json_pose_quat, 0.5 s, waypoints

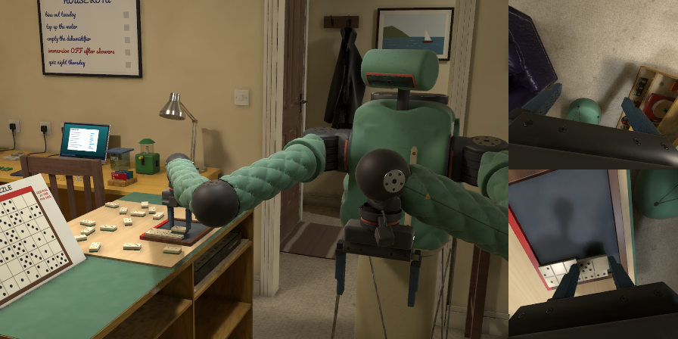R 216 -697 58, 0 0 -100, -2 100 0, 53. L 873 54 242, 0 0 -100, 0 -100 0, 110. Base. Camera 1747 164 652, -91 -35 -22, -36 93 1
{"right": {"position": [0.216, -0.697, 0.058], "rotation": [0.002, 0.012, -1.000, -0.002], "gripper": 0.053}, "left": {"position": [0.873, 0.054, 0.242], "rotation": [0.001, -1.000, 0.000, 0.001], "gripper": 0.110}, "base": [0.000, 0.000, 0.000]}

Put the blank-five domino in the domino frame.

{"right": {"position": [0.215, -0.700, 0.046], "rotation": [0.002, 0.013, -1.000, -0.002], "gripper": 0.045}, "left": {"rotation": [0.001, -1.000, 0.000, 0.000]}, "base": [0.000, 0.000, -0.001]}
